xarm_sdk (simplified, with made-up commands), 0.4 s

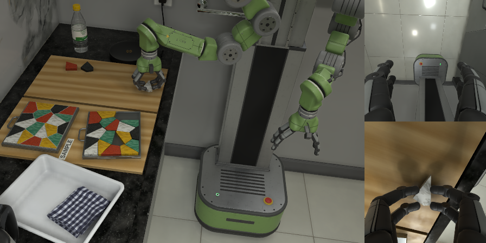R 141 -483 25, 0 0 -100, -35 94 0, 18, tips 18 -17 130, 18 17 130, -18 17 130, -18 -18 131. L 380 77 26, 0 0 -100, 0 -100 0, 126, tips 18 74 147, 18 -74 147, -18 -74 147, -18 74 147. Base. Camera 1405 -278 978, -75 -3 -66, -11 99 7
right.set_servo_cartesian([141.3, -483.5, 24.7, -179.9, -0.1, -159.5])
right.set_gripper_position(121)
right.move_thumb(18.3, -17.5, 129.9)
right.move_index(18.4, 16.5, 130.1)
right.move_middle(-18.4, 16.5, 130.0)
right.move_ring(-18.4, -18.0, 130.9)
left.set_servo_cartesian([380.4, 77.0, 26.4, -179.9, 0.1, 0.0])
left.set_gripper_position(850)
left.move_thumb(18.4, 74.0, 146.6)
left.move_index(18.4, -74.1, 146.5)
left.move_middle(-18.4, -74.1, 146.5)
left.move_ring(-18.4, 74.1, 146.5)
base.move(0.0, 0.0, 0.0)

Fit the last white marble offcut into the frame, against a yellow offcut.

right.set_servo_cartesian([159.6, -485.9, 47.7, -179.9, -0.1, -158.5])
right.set_gripper_position(101)
right.move_thumb(18.3, -16.7, 129.6)
right.move_index(18.4, 14.4, 128.8)
right.move_middle(-18.4, 14.0, 128.8)
right.move_ring(-18.4, -13.9, 128.5)
left.set_servo_cartesian([380.3, 77.3, 26.4, -179.9, 0.1, 0.0])
base.move(-0.1, 0.2, 0.0)
